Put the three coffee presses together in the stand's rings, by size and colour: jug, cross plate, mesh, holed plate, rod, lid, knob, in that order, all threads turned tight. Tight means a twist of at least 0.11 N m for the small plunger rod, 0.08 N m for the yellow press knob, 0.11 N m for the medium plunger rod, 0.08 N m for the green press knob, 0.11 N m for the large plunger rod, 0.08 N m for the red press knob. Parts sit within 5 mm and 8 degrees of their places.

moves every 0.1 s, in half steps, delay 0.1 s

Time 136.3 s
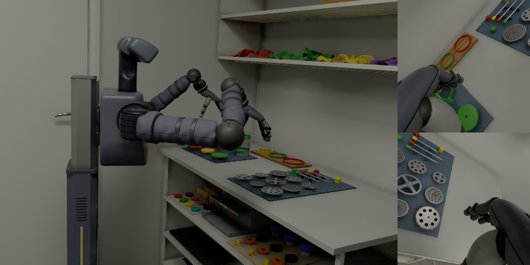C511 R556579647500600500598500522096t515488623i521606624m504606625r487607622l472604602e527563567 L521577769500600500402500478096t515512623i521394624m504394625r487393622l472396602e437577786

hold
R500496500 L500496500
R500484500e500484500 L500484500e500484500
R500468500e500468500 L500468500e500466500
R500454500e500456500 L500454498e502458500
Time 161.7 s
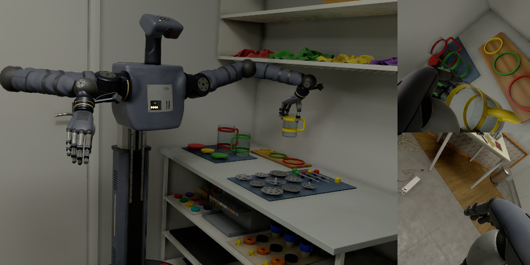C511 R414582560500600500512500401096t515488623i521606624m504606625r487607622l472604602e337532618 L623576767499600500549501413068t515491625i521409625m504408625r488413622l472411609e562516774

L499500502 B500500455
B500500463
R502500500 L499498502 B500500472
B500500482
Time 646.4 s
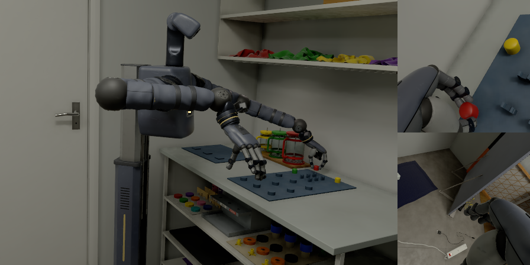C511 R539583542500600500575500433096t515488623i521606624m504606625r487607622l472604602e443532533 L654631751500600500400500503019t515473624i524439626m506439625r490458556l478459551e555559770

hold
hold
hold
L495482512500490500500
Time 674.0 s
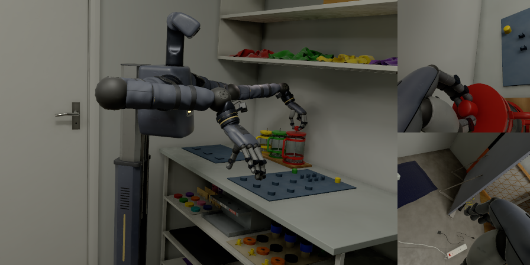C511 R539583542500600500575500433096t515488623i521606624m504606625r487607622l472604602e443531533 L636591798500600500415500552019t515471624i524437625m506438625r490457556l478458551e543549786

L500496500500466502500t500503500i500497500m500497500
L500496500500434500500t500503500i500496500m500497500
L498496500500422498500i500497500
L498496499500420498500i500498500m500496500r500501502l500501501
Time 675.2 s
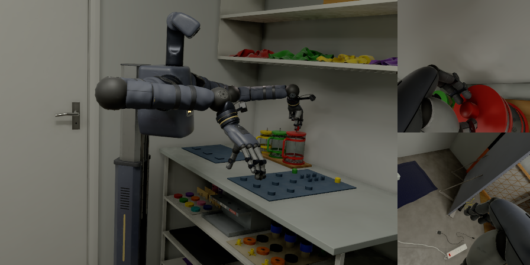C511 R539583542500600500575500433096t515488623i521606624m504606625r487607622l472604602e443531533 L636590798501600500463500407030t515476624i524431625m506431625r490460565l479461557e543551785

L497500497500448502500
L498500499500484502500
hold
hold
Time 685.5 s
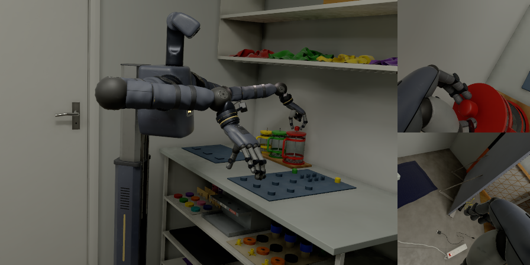C511 R539583542500600500575500433096t515488623i521606624m504606625r487607622l472604602e443531533 L635590798500600501400500496028t514475625i524432625m506431625r490457556l478458551e533552792

L502502500500402500500r500501506l500501504
L502500500500396500500i500499500r500500504
L500498500500390500500r500499503l500500502
L502498500500388500500r500500502
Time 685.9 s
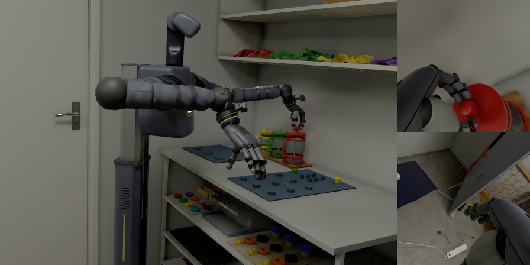C511 R539583542500600500575500433096t515488623i521606624m504606625r487607622l472604602e443531533 L636591797500600500427500431030t515476625i524431625m506430625r490459563l478460556e538554789

L502500500500390500500r500500502
L500500498500422502500l501500501
L497500497500466502500r500501501
Lr500501501l500500501
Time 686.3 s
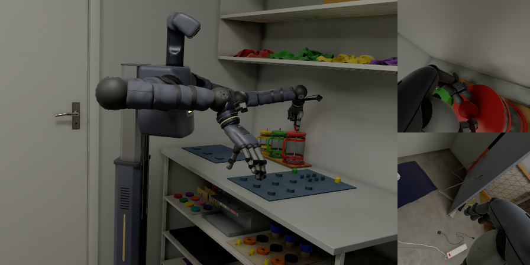C511 R539583541500600500575500433096t515488623i521606624m504606625r487607622l472604602e443531533 L636590797501600500492500400031t515476625i524430625m506430625r490459565l478460558e553556774

hold
Ll500501501
hold
Lt500494500i500504500m500504500
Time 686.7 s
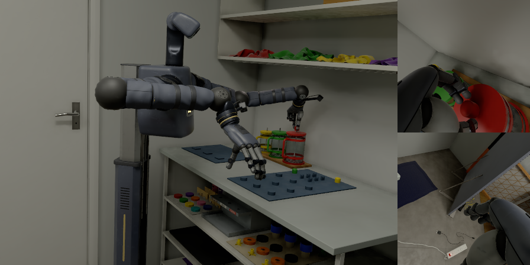C511 R539583542500600500575500433096t515488623i521606624m504606625r487607622l472604602e443531533 L635590798500600500496501400031t515476625i524430625m506430625r490460566l478460559e554556773

hold
Li500504500m500504500
Lt500496500i500504500m500504500
Lt500500499i500502500m500501500
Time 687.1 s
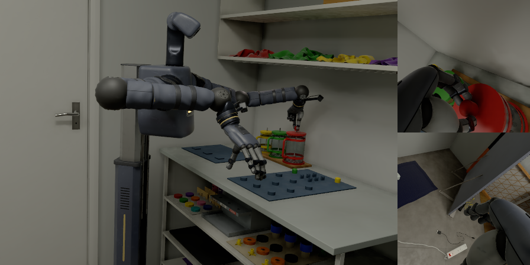C511 R539583542500600500575500433096t515488623i521606624m504606625r487607622l472604602e443531533 L636590797500600500496500400023t515471625i524434625m506434625r490460566l478461559e554556773

L500502500t500494498m500501499r500500499
L500506500t501488497i499504499m500503499r500500497l501499498
L500508500t501485496i499506498m500505498
L500508500r500500497l501499497
L500508502i499507498m500506498r500500497
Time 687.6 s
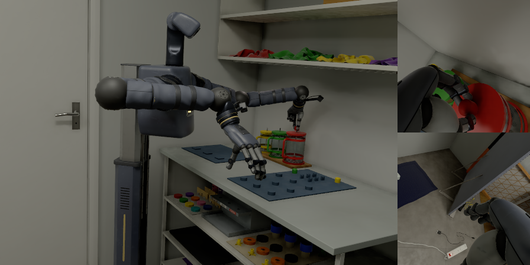C511 R539583541500600500575500433096t515488623i521606624m504606625r487607622l472604602e443531533 L636591797500600500496500400019t515469624i524435625m506435625r490460564l479460558e554556773

Lr500500497l500500498
Lr500500497l500500498
L500506502500510500500r500500497l500500498
L500508502500546500500
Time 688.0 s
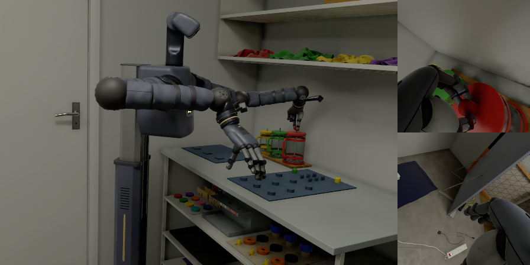C511 R539583541500600500575500433096t515488623i521606624m504606625r487607622l472604602e443531533 L636591797500600501495501400018t515469624i524435625m506436624r490460560l479460555e554556773

L501508504499578502500r500499497l500499498
L500506502499590502500
L500506502500594500500
L502506501500594500500r500499499l500499498
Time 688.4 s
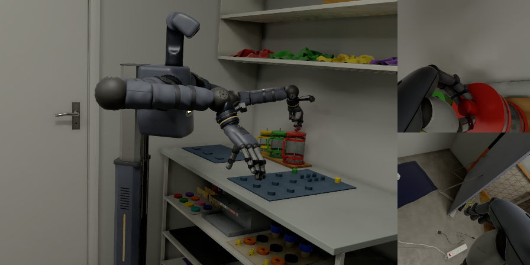C511 R538583542500600500575500433096t515488623i521606624m504606625r487607622l472604602e443531533 L635591797500600500443500418018t515469624i524435625m506436624r490459557l478459553e544557783

L502506500498594500500
L502506500498594500500
L502506500500594500500t502487496r499499499
L502506500500594500500
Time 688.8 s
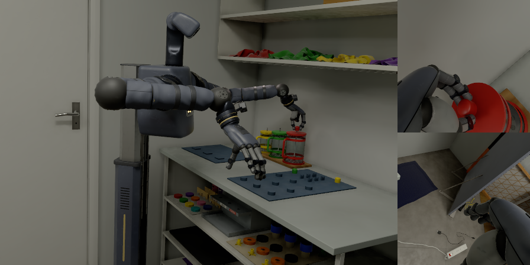C511 R539583542500600500575500433096t515488623i521606624m504606625r487607622l472604602e443531533 L635591797499600500404499474018t514469624i524435625m506436624r490458557l478458551e533554791

L502506500500592500500
L502506500500592500500
L502506500500584498500
L503506497498550499500
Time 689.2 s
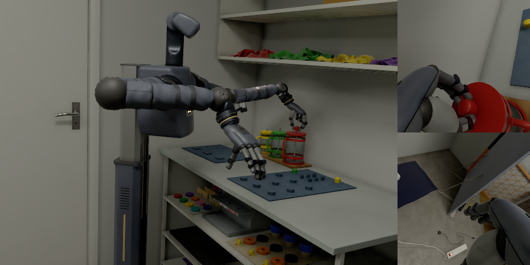C511 R539583542500600500575500433096t515488623i521606624m504606625r487607622l472604602e443531533 L635591798500600501408500540018t515469624i524435625m506436624r490458556l478458551e539555788

hold
L500506498
hold
hold
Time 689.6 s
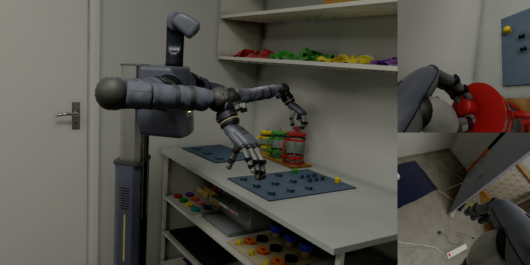C511 R539583542500600500575500433096t515488623i521606624m504606625r487607622l472604602e443531533 L636591797501600500415501552018t515469624i524436625m506437624r490458556l478458551e545553783

L502502500t502490498i499505499m500503499r500499500
L501500498t501496499i500502499m500501499
L501498498t500501500i500499500m500499500r500501500
L500498500502496501500t500502500i500498500m500498500r500501500
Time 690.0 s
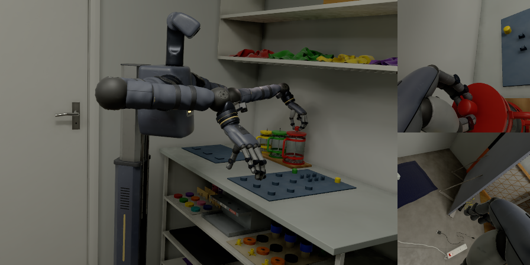C511 R539583542500600500575500433096t515488623i521606624m504606625r487607622l472604602e443531533 L636591797500600500415500552019t515470624i524435625m506436624r490457556l478458551e545553783

L500498502502464501500t500503500i500497500m500497500
L498498500500432500500i500496500m500497500
L498496499500418498500i500498500
L500496498500416498500
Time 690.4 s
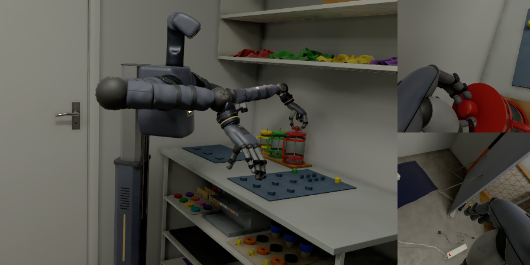C511 R539583542500600500575500433096t515488623i521606624m504606625r487607622l472604602e443531533 L636591798499600501402499521026t515473624i524432625m506433624r490458556l478458551e538555788

L501496498498414499500t500502500m500499500r500501502l500501501
L501498498498410499500i500499500r500501506l501502505
L502500500500404500500t500503500m500498501r500501505l500501504
L502500500500396500500l500501503
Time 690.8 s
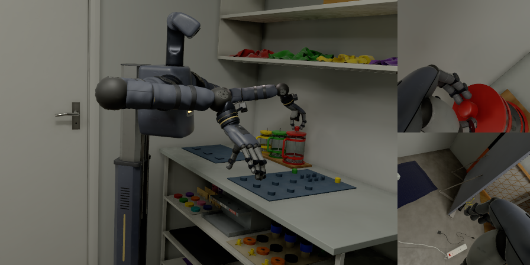C511 R539583542500600500575500433096t515488623i521606624m504606625r487607622l472604602e443531533 L636590797500600500410500457028t515474624i524431625m506432624r490459560l478460554e533554791

L500500500500390500500r500500502l501502503
L500500500500388500500r500500502l501502503
L502500500500388500500r500500502
L500500498500418502500r500500502l500500502
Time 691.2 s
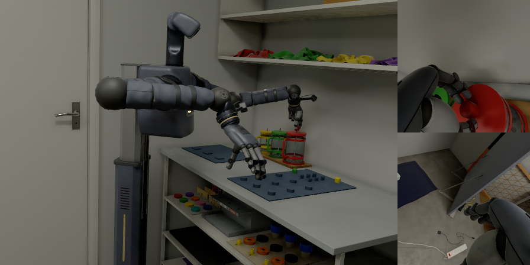C511 R539583542500600500575500433096t515488623i521606624m504606625r487607622l472604602e443531533 L636590798501600500470500405031t515476624i524430625m506430625r490460563l479462557e546558781

L499500496500462502500r500500502
Lr500500502
L496500501l500499501
Lr500500501
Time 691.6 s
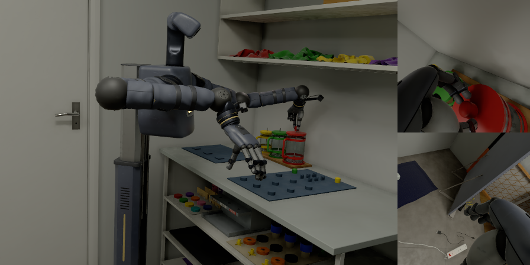C511 R539583542500600500575500433096t515488623i521606624m504606625r487607622l472604602e443531533 L636590797501600501496501400031t515476624i524430625m506430625r490460565l478462559e555557772

hold
hold
hold
hold
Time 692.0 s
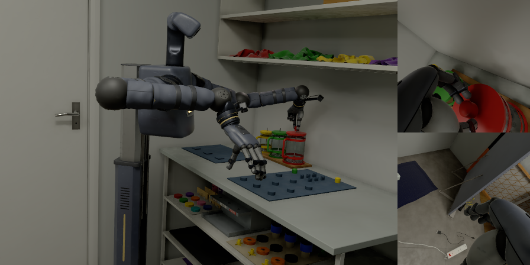C511 R539583542500600500575500433096t515488623i521606624m504606625r487607622l472604602e443531533 L636590797500600500496500400031t515476624i524430625m506430625r490460566l478461560e555557772

L499498502
hold
L500500500
hold
Lt500496500i500504500m500505500
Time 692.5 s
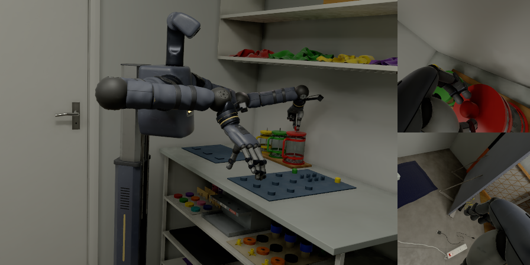C511 R539583542500600500575500433096t515488623i521606624m504606625r487607622l472604602e443531533 L636590797500600500496500400031t515476624i524430625m506430625r490460566l478461560e555557772

hold
Lt500496500m500505500
Lt500496500i500504500m500504500
Li500504500
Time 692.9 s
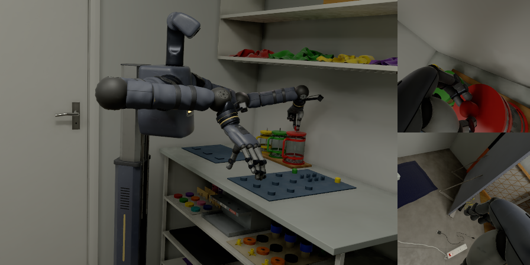C511 R539583542500600500575500433096t515488623i521606624m504606625r487607622l472604602e443531533 L636590797500600500496500400023t515473624i524434625m506435625r490460566l478461560e555557772

Lt501500500i500499500m500501500
L500504500t501496499i499500500m500503499r500500499l501500499
L500506500t501491498i499503499m500505498r500500497l501500497
L500508500t501488497i499505499
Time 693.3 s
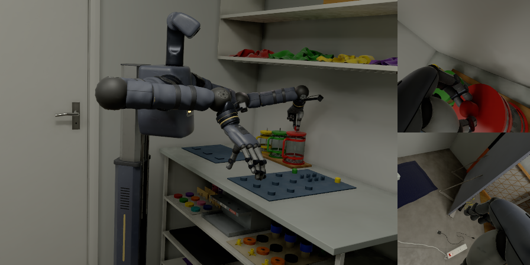C511 R539583542500600500575500433096t515488623i521606624m504606625r487607622l472604602e443531533 L636591797500600500496500400021t515472624i524435625m506437626r490460565l479461559e555558772

Lt501488497m500506498r500500497
Lt501488496m500506497r500500497l501500497
Lt501487496i499506498m500507497
L500504502500508502500r500500497
L500504502500542502500t501487497r500500497l500500498
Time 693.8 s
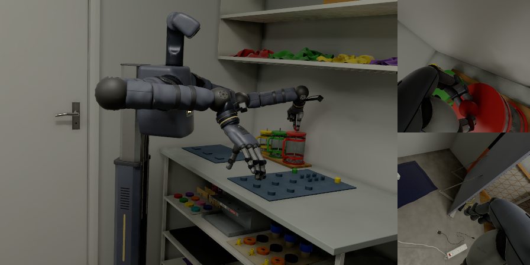C511 R539583541500600500575500433096t515488623i521606624m504606625r487607622l472604602e443531533 L636591797501600500496500400019t515470624i524436625m506437625r490460561l479461555e555558772

L500506502500576500500
L499506502498592500500
L499506502498594500500r500499498l500499498
L500506500500594500500
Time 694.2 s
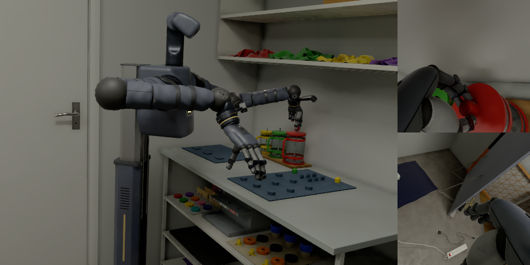C511 R539583541500600500575500433096t515488623i521606624m504606625r487607622l472604602e443531533 L635591798500600500451500413019t516470624i524436625m506437625r490460558l479461553e544559782

L500506500500594500500
L500506500498594500500
L500506500498592500500t499488497r499499499l500499500
L502506500500592500500
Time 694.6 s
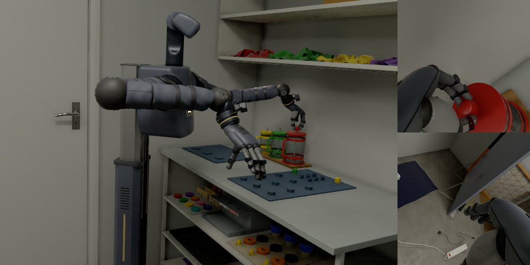C511 R539583542500600500575500433096t515488623i521606624m504606625r487607622l472604602e443531533 L635591798499600500407499464018t516470624i524436625m506437625r490459557l479460551e534556791

L502506501500594500500
L502506501500594500500m500507498r500498499l500499499
L500506500500584498500
L500506498500552498500
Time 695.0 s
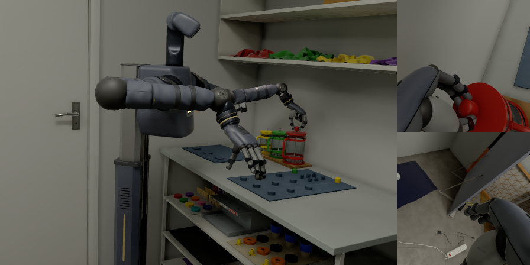C511 R539583542500600500575500433096t515488623i521606624m504606625r487607622l472604602e443531533 L636591798499600501405499532019t515470624i524436625m506437625r490458556l478459551e540556787

hold
hold
hold
L500504498t499491498i500505499m500504499
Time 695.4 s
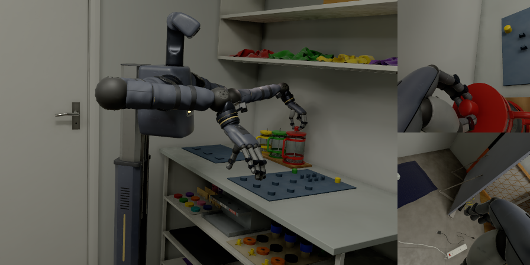C511 R539583542500600500575500433096t515488623i521606624m504606625r487607622l472604602e443531533 L636591798501600500415500552019t516470624i524436625m506438625r490457556l478458550e545554783

L500500498t500497500i500501500m500501500
L500500500t500501500i500499500m500499500
L500500500500496500500t500502500i500498500m500498500
L500498500500466500500t500503500i500497500m500497500
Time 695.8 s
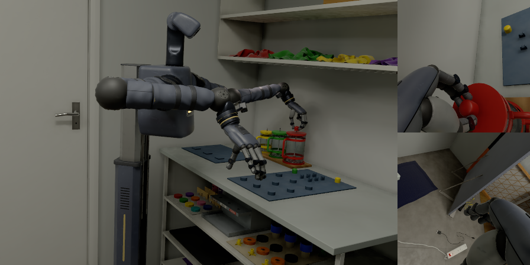C511 R539583542500600500575500433096t515488623i521606624m504606625r487607622l472604602e443531533 L636591798500600501415500552021t516471625i524435625m506437625r490457556l478458550e545554783

L500498500500432500500t500503500i500496500m500496500
L498496499500418500500i500498500
L498494499498414499500m500497500r500502502l500501502
L500496498498412499500t499502500r500501504l500501503
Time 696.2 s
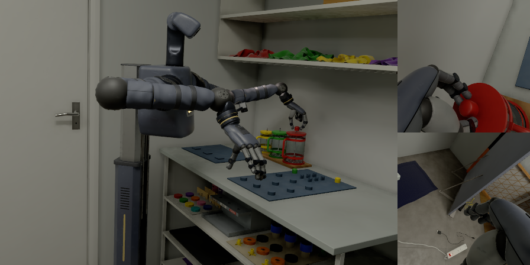C511 R539583542500600500575500433096t515488623i521606624m504606625r487607622l472604602e443531533 L635590798499600501401499513028t516474624i524431625m506433625r490457556l478458550e536556789

L501498498500406500500m500498500r500502507l501502506
L502500500500400500500i500499500r500501506l501501503
L502500500500396498500r500501503
L502500500500392500500r500500502l500500502
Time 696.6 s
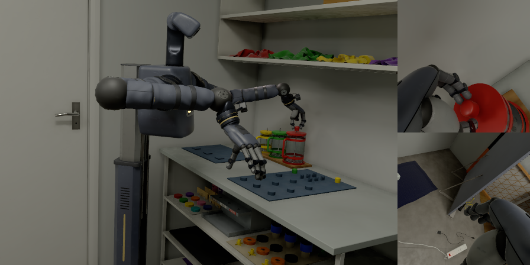C511 R539583542500600500575500433096t515488623i521606624m504606625r487607622l472604602e443531533 L635590798500600500416500446030t515476624i524431625m506430625r490459562l478460555e535557789

L502500500498388500500r500500502
L502500500500390500500
L500500498500422502500r500500502l500500502
L499498496500466502500
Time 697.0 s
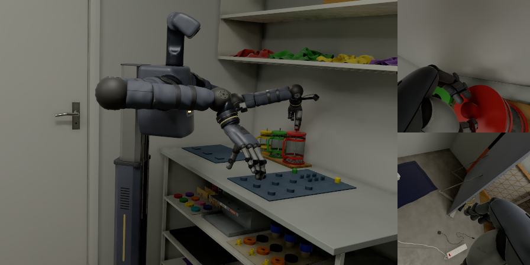C511 R539583542500600500575500433096t515488623i521606624m504606625r487607622l472604602e443531533 L636590798501600500481500402031t515476624i524430625m506430625r490459564l478460557e551560775

hold
L496500501
Ll501501501
Lt500498500i500501500m500502500
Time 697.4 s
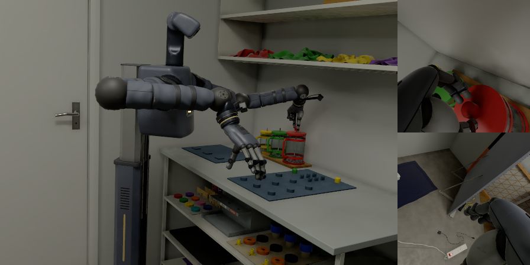C511 R539583542500600500575500433096t515488623i521606624m504606625r487607622l472604602e443531533 L635590798501600501496501400031t515476624i524430625m506430625r490459566l478460559e555559771

Lt500490500i500509500m500510500
Lt500494499i499502500m500503499
Lt500499500m500501500
Lt500496499i499502500m500502499
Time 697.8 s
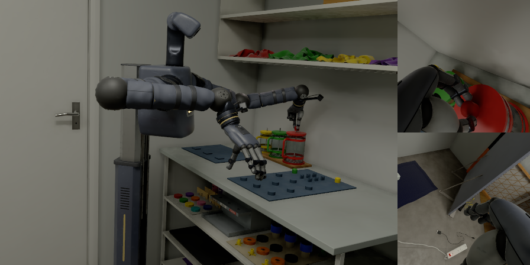C511 R539583542500600500575500433096t515488623i521606624m504606625r487607622l472604602e443531533 L636590797500600500496500400021t515471625i524435625m506436625r490459566l479461560e555559771

L500504500t501482495i499510498m500510497r500500498l500500498
L500508500t503469488i499517495m499516494r500500497
L500508500t504465484i498518493m499517492l501500497
L500510502m499515493r500500497l501499497
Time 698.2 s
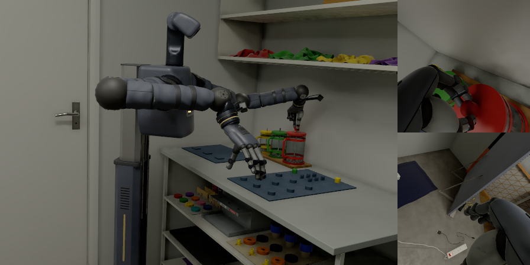C511 R539583541500600500575500433096t515488623i521606624m504606625r487607622l472604602e443531533 L635590797500600500496500400017t515469624i524436625m506438624r490459564l479461558e555559771

L500512502i497517494m500516493r500500497
L500514502l500500498
Lr500500497l500500498
hold
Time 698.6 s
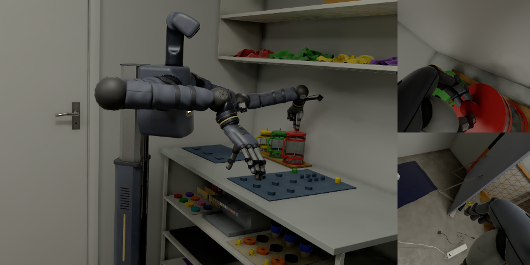C511 R538583541500600500575500433096t515488623i521606624m504606625r487607622l472604602e443531533 L635590797501600501496501400016t516468624i524437625m506438625r490459561l479460555e555559771

Lr500499497l500499498
hold
L503514503499526502500
L503514503499564502500r499499498l500499498
L500514502499588502500
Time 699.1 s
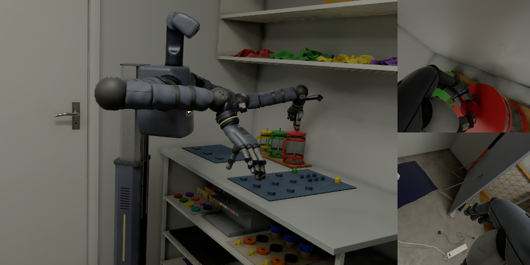C511 R538583541500600500575500433096t515488623i521606624m504606625r487607622l472604602e443531533 L635590797500600501489501401016t516468624i524437625m507438625r490459558l479460553e553559773

L500514502498594500500
L504514499498590500500
L503512497500560500500t497467485i497519493m499513494r500499500
L503512497500526500500
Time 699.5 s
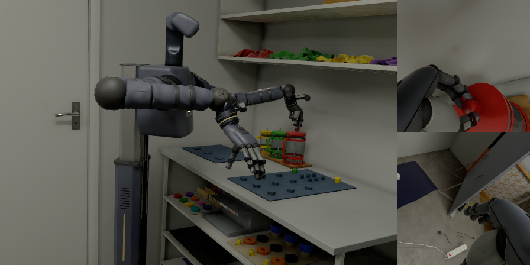C511 R538583542500600500575500433096t515488623i521606624m504606625r487607622l472604602e443531533 L635590798500600500431500428015t522468624i524435625m507441624r490458556l478459551e539560786

Lt494468485m499512494
hold
L501514496499504502500t492468485
L501516496499532502500
